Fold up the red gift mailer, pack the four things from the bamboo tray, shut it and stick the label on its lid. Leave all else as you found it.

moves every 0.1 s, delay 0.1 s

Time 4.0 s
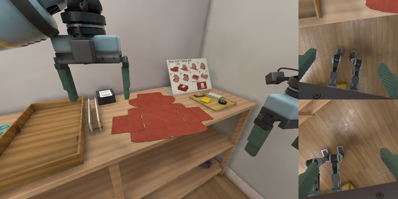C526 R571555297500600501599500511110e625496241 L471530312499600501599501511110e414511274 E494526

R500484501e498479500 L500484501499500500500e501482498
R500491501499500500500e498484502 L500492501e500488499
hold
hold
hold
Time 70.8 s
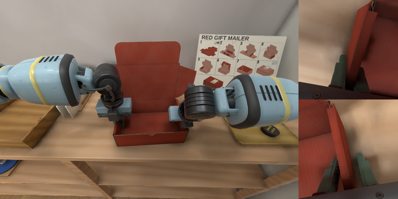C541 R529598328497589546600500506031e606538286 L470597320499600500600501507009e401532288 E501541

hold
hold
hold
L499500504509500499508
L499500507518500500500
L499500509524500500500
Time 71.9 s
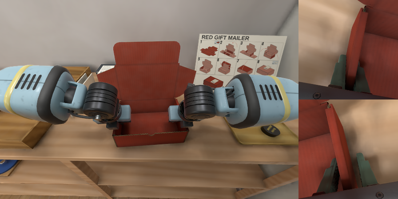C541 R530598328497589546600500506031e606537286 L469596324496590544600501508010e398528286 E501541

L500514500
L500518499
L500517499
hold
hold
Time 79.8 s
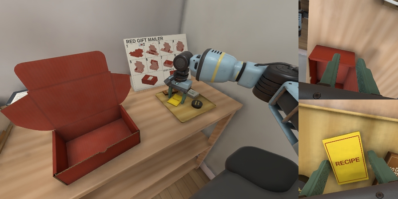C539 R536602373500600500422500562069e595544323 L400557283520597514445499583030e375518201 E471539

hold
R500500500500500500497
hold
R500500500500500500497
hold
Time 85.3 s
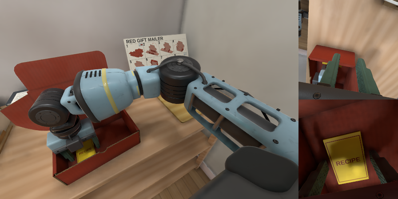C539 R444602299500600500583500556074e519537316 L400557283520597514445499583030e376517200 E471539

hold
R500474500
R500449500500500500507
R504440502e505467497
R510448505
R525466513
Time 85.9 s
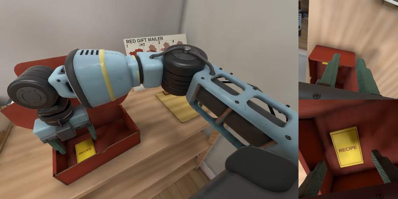C539 R445582300500600501583500556081e522525316 L400557283520597514445499583030e376517201 E471539

R541483522500499500500
R551494528e552497521
R554497529e555498518
R555499529e557499514
R555500529
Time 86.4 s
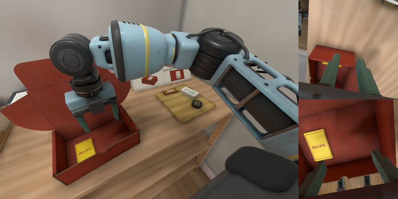C539 R465575311500600501583500556081e542523324 L400557283520597514445499583030e376517200 E471539

R555499529
R555500529500499499500
R555503529e554508499
R555506528e553508495
R555508529e552511492
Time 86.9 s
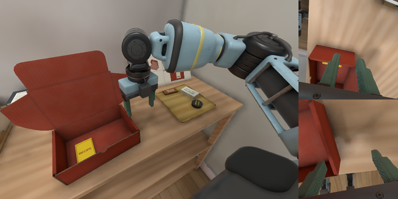C539 R498575328500600500582500557081e578527326 L400557283520597514445499583030e376517200 E471539

R554509529500499500500e549512489
R554510529e547511486
R554510528e543510484
R554511528
R554511528
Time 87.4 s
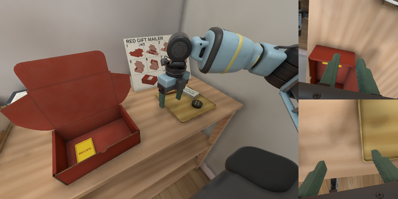C539 R527580344500600500582500558081e603533319 L400557283520597514445499583030e376517200 E471539

R554510528
R554510529
R554510529500499500500
R550509526e517504485
R531506516
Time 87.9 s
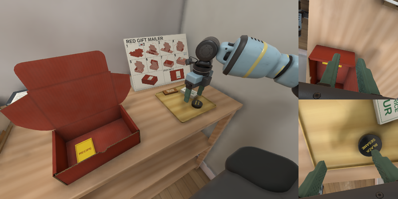C539 R553585358500600500581500558081e615538312 L400557283520597514445499583030e376517200 E471539

R510502506
hold
hold
hold
hold
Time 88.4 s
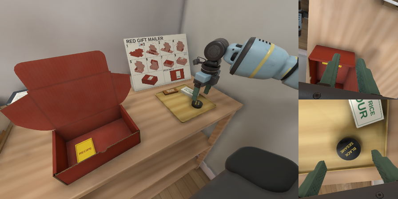C539 R561587363500600500581500559081e617539309 L400557283520597514445499583030e376517200 E471539

R500516501500500500497
R500531502
R500536502500500500497
R500529501
R500516500500500500496
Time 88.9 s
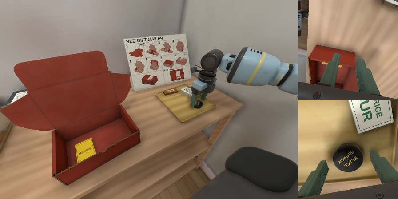C539 R561600363500600500581500559075e617542310 L400557283520597514445499583030e376517200 E471539

hold
R500500500
R500500500500500500497
hold
R500500500500500500497
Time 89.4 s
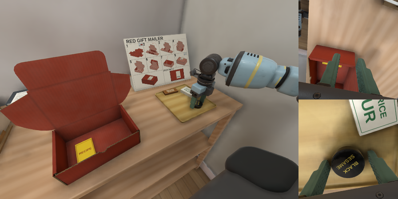C539 R561601363500600500581500559068e617542310 L400557283520597514445499583030e376517200 E471539

hold
R500500500500500500497
hold
R500500500500500500497
hold
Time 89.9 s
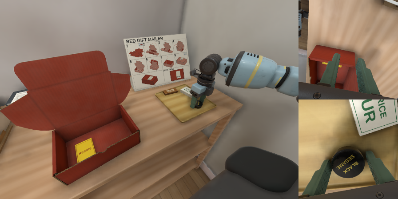C539 R561601363500600500581500559059e617542310 L400557283520597514445499583030e376517200 E471539

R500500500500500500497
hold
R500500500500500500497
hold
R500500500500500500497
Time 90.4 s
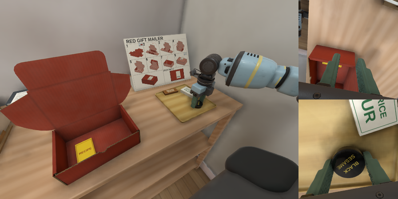C539 R561601363500600500581500559053e617542310 L400557283520597514445499583030e376517200 E471539

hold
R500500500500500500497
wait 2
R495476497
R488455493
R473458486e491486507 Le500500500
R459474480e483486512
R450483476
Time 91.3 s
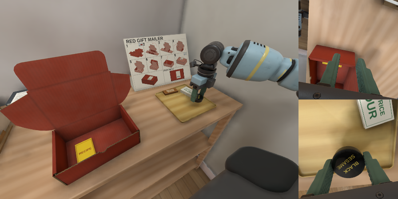C539 R553587359500600500581500559053e613537313 L400557283520597514445499583030e376517201 E471539

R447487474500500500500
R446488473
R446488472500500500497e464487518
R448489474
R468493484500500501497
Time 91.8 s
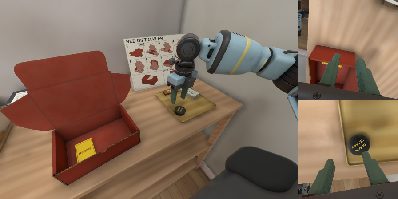C539 R528580346501600501581499559050e600533320 L400557283520597514445499583030e376517200 E471539

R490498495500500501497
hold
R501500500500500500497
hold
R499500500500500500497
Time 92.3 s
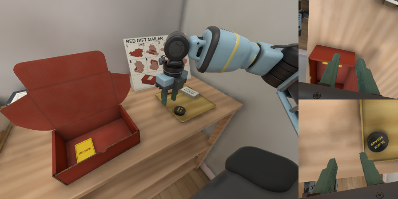C539 R520578341500600501581499558042e594531322 L400557283520597514445499583030e376517200 E471539

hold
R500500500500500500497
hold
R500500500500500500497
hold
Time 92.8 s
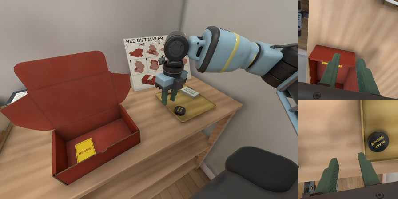C539 R520578341500600501581499558032e594531322 L400557283520597514445499583030e376517200 E471539

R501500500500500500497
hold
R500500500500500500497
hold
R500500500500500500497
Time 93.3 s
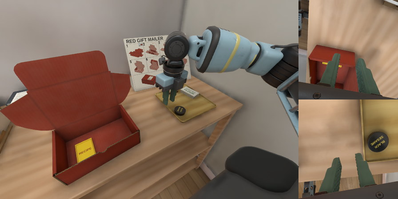C539 R520578341500600501581499558027e594531322 L400557283520597514445499583030e376517200 E471539

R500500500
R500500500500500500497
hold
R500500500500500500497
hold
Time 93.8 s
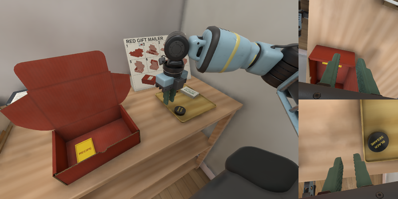C539 R520578341500600501581499558021e594531322 L400557283520597514445499583030e376517200 E471539

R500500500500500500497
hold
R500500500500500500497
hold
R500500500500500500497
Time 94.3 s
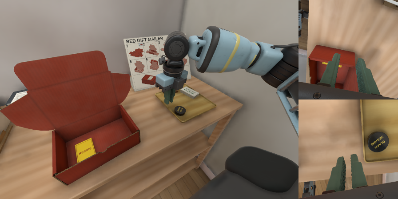C539 R520578341500600501581499558012e594531322 L400557283520597514445499583030e376517200 E471539

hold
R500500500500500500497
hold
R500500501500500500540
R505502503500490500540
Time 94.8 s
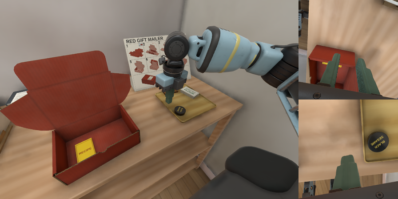C539 R520578341500600501581499558000e594531322 L400557283520597514445499583030e376517200 E471539

R511506506500477500540
R515508508500469500540
R517508508500468500540
R516507508500468500533e511504495
R516508508500467500500e510502495
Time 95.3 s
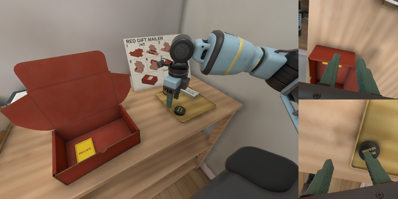C539 R526581345500600501547499588070e600534320 L400557283520597514445499583030e376517200 E471539

R516508508500467500500
R517508508499467500500
R517508508499467500500
R516508508500468500500
R511505506501477500500
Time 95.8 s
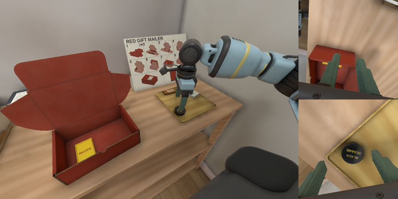C539 R535586349499600499487501599081e606538317 L400557283520597514445499583030e376517200 E471539

hold
R500500500500498499500
hold
R500501500500500500496
R499512500
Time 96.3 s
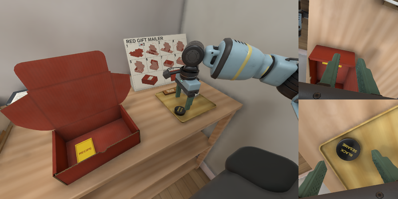C539 R537587350500600500473500596081e606538317 L400557283520597514445499583030e376517200 E471539

R498528500500500500496
R498534500500500500496e499507501
R499531500
R500520500
hold
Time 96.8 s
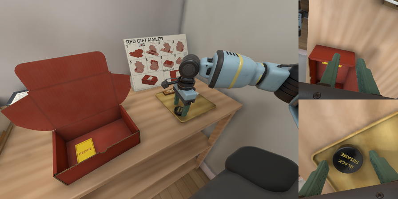C539 R536601350500600500472500596073e606542318 L400558283520597514445499583030e376517200 E471539

hold
R500499500500500500496
hold
R500500501500500500496
hold
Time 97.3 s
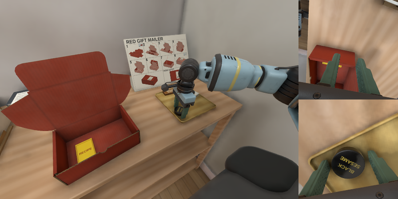C539 R536602350500600500472500596069e606542318 L400558283520597514445499583030e376517201 E471539

R500500500500500500496
hold
R500500500500500500496
hold
R500500500500500500496
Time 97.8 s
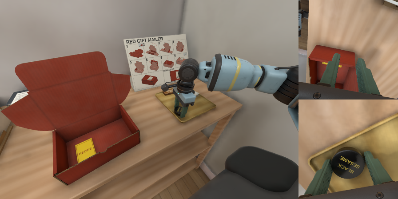C539 R536602351500600500472500596057e606542318 L400558283520597514445499583030e376517200 E471539

hold
R500500500500500500496
hold
R500500500500500500496
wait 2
R495476497
R489455494
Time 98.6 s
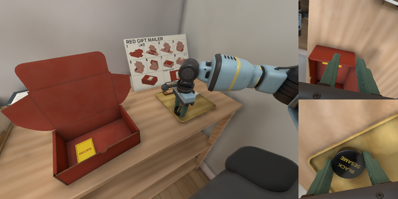C539 R536601350500600500473500596053e606542318 L400558283520597514445499583030e376517200 E471539

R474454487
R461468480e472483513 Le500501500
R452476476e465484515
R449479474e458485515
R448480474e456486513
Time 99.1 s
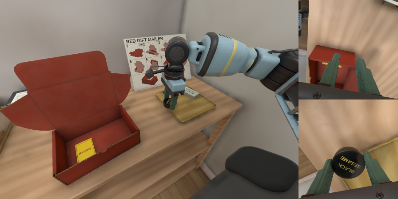C539 R518581341500600500473500596053e595534322 L400557283520597514445500583030e376517200 E471539

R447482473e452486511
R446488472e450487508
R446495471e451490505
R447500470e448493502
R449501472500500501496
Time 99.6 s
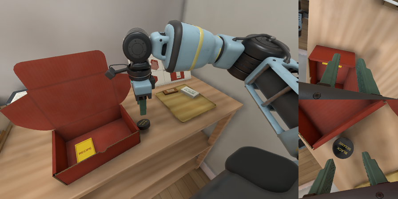C539 R487574324500600500473500596049e564526327 L400557282520597514445499583030e376517200 E471539

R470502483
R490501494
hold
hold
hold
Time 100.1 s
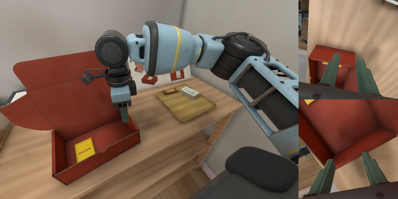C539 R479575319500600500473500596047e556526327 L400556282520597514445499583030e376517200 E471539

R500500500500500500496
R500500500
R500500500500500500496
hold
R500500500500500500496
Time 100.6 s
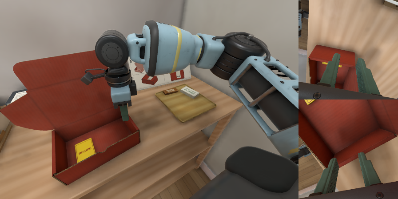C539 R479575319499600500473500596037e556526327 L400557282520597514445499583030e376517200 E471539

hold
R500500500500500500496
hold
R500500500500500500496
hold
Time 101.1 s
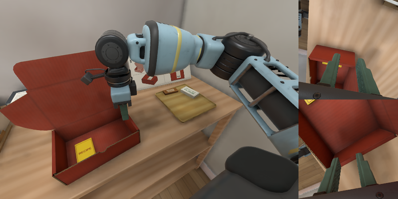C539 R479575319500600500473500596025e556526327 L400557282520597514445499583030e376517200 E471539

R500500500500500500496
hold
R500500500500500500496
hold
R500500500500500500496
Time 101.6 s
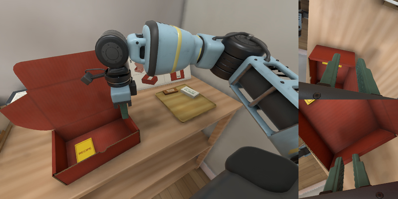C539 R479575319500600500473500596017e556526327 L400557282520597514445499583030e376517200 E471539

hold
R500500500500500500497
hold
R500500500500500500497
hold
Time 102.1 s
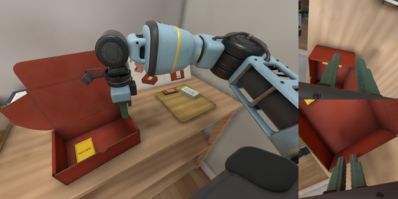C539 R479575319499600500473500596003e556526327 L400557282520597514445499583030e376517200 E471539

R501500501500500500540
R514498508500504500540
R534496519500509500540
R544495528500512501540
R544495533500513502540e545501497
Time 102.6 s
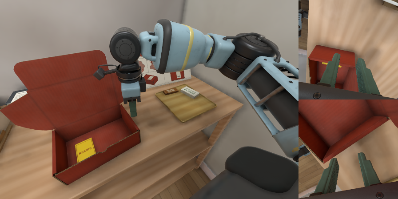C539 R490573326499600500484500599050e568527327 L400557282520597514445499583030e376517200 E471539

R534497538500513506530
R524498544500512511500
R519500549500512515500
R517500551500512516500
R512500537500509511500
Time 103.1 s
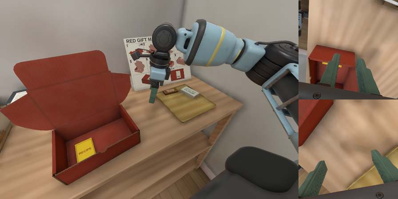C539 R504572351478598502507500600080e588532325 L400557282520597514445499583030e376517200 E471539

R505500516
R499499502501501501500
R499500499
hold
hold
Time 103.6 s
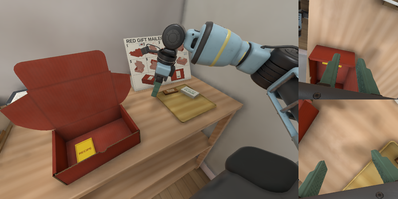C539 R505572355474597503511500599080e590534324 L400557282520597514445499583030e376517200 E471539

hold
E503504
E518523
E541554
E564583
E576599
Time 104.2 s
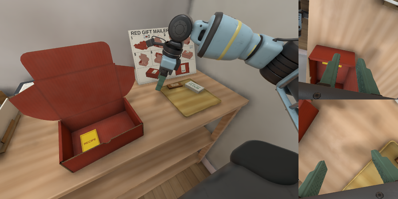C544 R513571355475597505517500599080e596532319 L404555290521597513450499587030e374515209 E475544

E571592
E551566
hold
hold
hold
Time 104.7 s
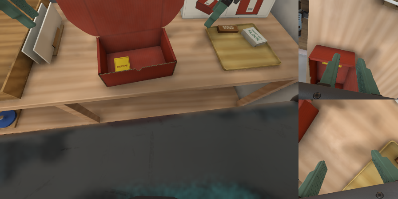C568 R553563351477597513548500588080e620524291 L428548324524597505480499598030e374508258 E494568

hold
hold
hold
R490499520503491509520e495504505
R480498539507482518500e488509512
R477498547508479522500
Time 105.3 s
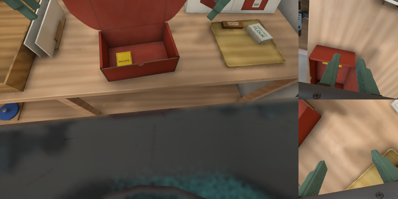C569 R550563359464592513537501593080e618526292 L429547326524597505482499598030e375508260 E494569

R478497543508481521500
R486497527506488514500
hold
R500499501
hold
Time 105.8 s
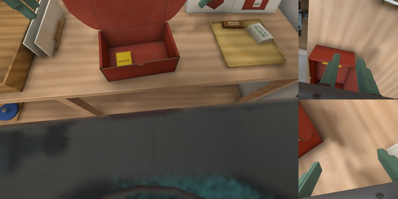C569 R544561370444582511519500598100e611531297 L429547325524597505482499598030e375507259 E494569

hold
hold
hold
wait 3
R518502480500495494510
R536504460501490488500
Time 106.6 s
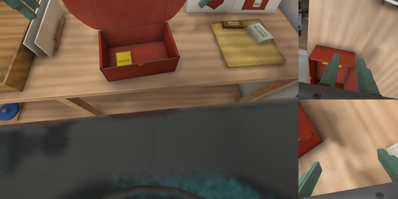C569 R545562370445583511519500598100e614531296 L429547325524597505482499598030e375508259 E494569

R545504452502489486500e536494470
R544505452502488486500e533494469
R543505452501488485500e531497466
R544505452501488485500e528498467
R545504452501488485500e527499464
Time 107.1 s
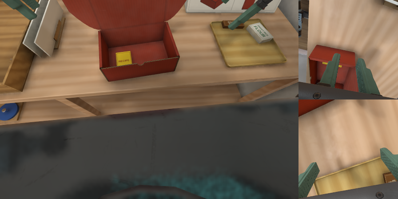C569 R568564345466594505497494600110e631529278 L429547325524597505482499598030e375507259 E494569

R545505452501489485500e525501462
R544504453501489485500e522502461
R544504453501488485500e521504459
R545505452501488484500e519506456
R544504453501489485500
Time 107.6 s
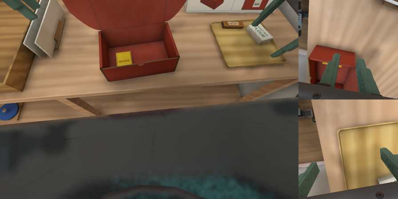C569 R591566320492600503474494596110e643531256 L429547325524597505482500598030e375508259 E494569

R544503453501489485500
R542503456501489486500
R526502472500493491500
hold
R501500500
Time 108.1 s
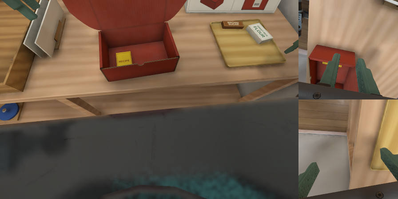C569 R610568301512599506458499591110e648534238 L429547326524597505482499598030e375508260 E494569

hold
hold
B494502502
B482504507
B469508512
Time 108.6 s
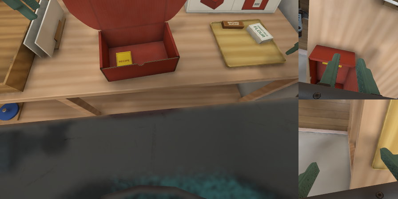C569 R610568300512599506458500591110e648533237 L429547325524597505482500598030e375508259 E494569

B459511516
B450513520
B443514523
B439515524
B438515524
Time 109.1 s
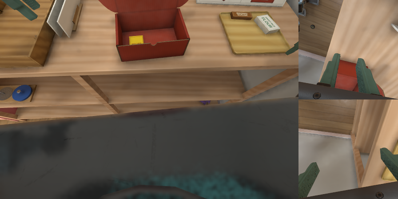C569 R610568300512599505458500591110e648533237 L429547325524597505482500598030e375508259 E494569

B439514524
B443514522
B451512520
B460510516
B470507512
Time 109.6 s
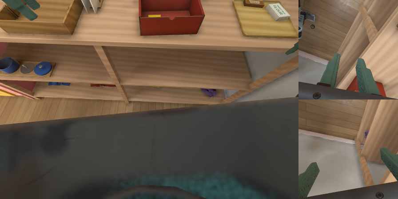C569 R610568301513599506458500591110e648534237 L429547326524597505482499598030e374508258 E494569

B482505507
hold
hold
hold
R500500500
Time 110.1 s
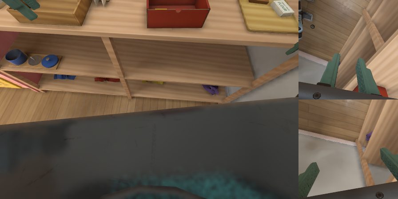C569 R610568300512599506458500591110e648534237 L429547325524597505482499598030e375508259 E494569

hold
hold
hold
hold
R500501500 L500502500
